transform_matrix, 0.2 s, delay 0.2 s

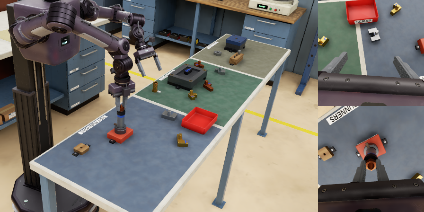R 471 -113 158, 0 0 -100, 53 85 0, 22. L 478 234 199, 57 -24 -79, -40 -92 0, 110. Base. Camera 1049 -1357 964, -27 83 -50, 93 35 8
right matrix: -0.848 0.530 -0.005 0.471 0.530 0.848 -0.002 -0.113 0.003 -0.004 -1.000 0.158; gripper: 0.022
left matrix: 0.721 -0.397 0.568 0.478 -0.315 -0.918 -0.242 0.234 0.618 -0.004 -0.786 0.199; gripper: 0.110
base: 0.000 0.000 0.000

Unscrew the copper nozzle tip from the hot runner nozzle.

right matrix: -0.847 0.531 -0.006 0.470 0.531 0.847 -0.003 -0.114 0.003 -0.005 -1.000 0.157; gripper: 0.033
left matrix: 0.721 -0.397 0.568 0.478 -0.315 -0.918 -0.242 0.234 0.618 -0.004 -0.786 0.200
